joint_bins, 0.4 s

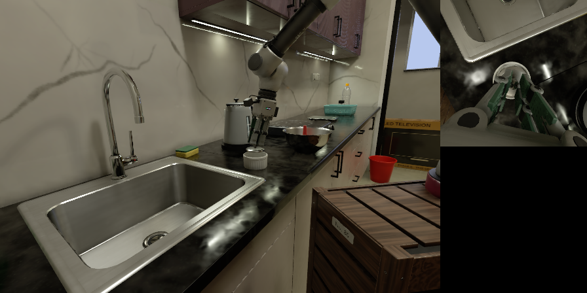R joints -52 25 107 16 38 125, 626 339 272, -2 25 -97, 100 8 0, 17. Camera -131 533 452, 97 -8 -25, -9 -99 -5

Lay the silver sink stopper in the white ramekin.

128 135 131 132 118 123 0
